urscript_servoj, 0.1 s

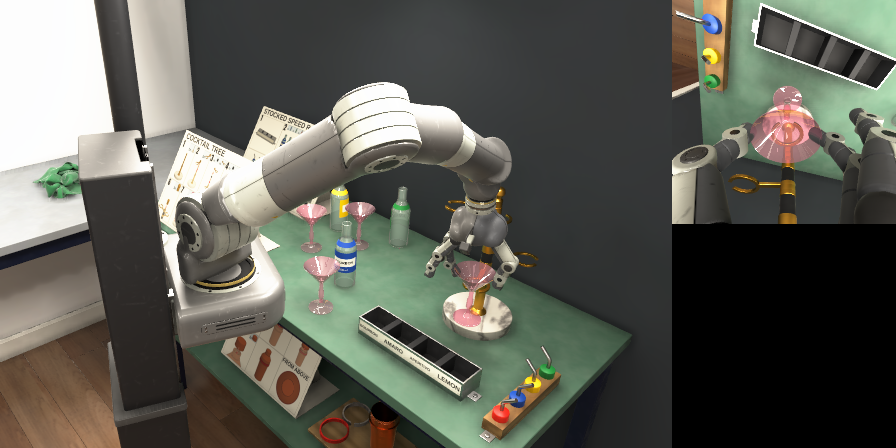R joints 63 51 73 111 -74 63 -109, 597 -58 207, 16 8 -98, -59 81 -3, 71, tips 0 -50 176, 30 94 176, 0 44 178, -30 95 176. Torso joints 832. Base. Camera -97 -917 879, 34 81 -47, 93 -37 3
servoj([1.0934, 0.8858, 1.2686, 1.9386, -1.2944, 1.0973, -1.8973])
rq_move(137)
set_thumb([0.000, -0.050, 0.176])
set_index([0.030, 0.094, 0.176])
set_middle([0.000, 0.044, 0.178])
set_ring([-0.030, 0.095, 0.176])
set_torso([0.832])
set_base([0.000, 0.000, 0.0000])

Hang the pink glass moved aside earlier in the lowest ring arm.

servoj([1.0796, 0.8877, 1.2633, 1.9301, -1.2961, 1.0984, -1.8918])
rq_move(161)
set_thumb([0.000, -0.041, 0.175])
set_middle([0.000, 0.031, 0.176])
set_base([0.000, 0.000, 0.0004])
